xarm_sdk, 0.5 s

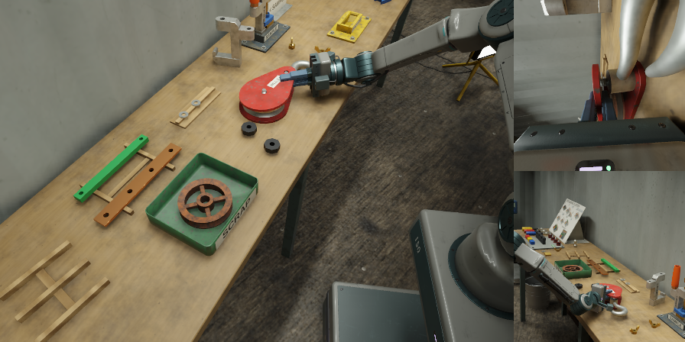R 478 -493 55, 97 21 -13, -12 -3 -99, 8. Camera 465 313 639, 7 -63 -77, -99 -12 1
arm.set_servo_cartesian([477.7, -493.2, 54.7, -97.3, -0.5, -78.0])
arm.set_gripper_position(61)

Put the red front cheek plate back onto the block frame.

arm.set_servo_cartesian([477.8, -493.5, 54.9, -97.4, -0.5, -77.8])
arm.set_gripper_position(385)
